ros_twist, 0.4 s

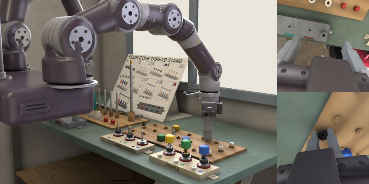R 586 -192 29, -1 1 -100, -76 -65 0, 22. L 396 310 190, 0 0 -100, 0 -100 0, 94. Base. Camera -360 -944 385, 63 75 -17, 76 -65 -1

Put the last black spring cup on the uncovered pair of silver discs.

right_twist: {linear: {x: -0.106, y: 0.047, z: 0.071}, angular: {x: 0.00, y: -0.01, z: 0.12}}
right_gripper: {position: 0.000}
left_twist: {linear: {x: 0.000, y: 0.000, z: 0.000}, angular: {x: 0.00, y: 0.00, z: 0.00}}
left_gripper: {position: 0.094}
cmd_vel: {linear: {x: 0.000, y: 0.000}, angular: {z: 0.000}}
